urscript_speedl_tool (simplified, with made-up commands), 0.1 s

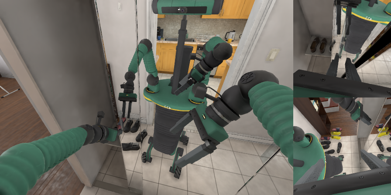R 98 354 253, -58 81 -1, 2 3 100, 110. L -156 544 473, 25 70 67, 93 0 -35, 21. Base. Camera 1548, 0 56 83, 100 0 0

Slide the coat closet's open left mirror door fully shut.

right: speedl(in_tool([0.000, 0.000, 0.000, 0.00, 0.00, 0.00]), a=5)
right: rq_move(0)
left: speedl(in_tool([0.023, -0.014, 0.027, 0.00, 0.00, 0.00]), a=5)
left: rq_move(206)
set_base([0.000, 0.000, 0.00])
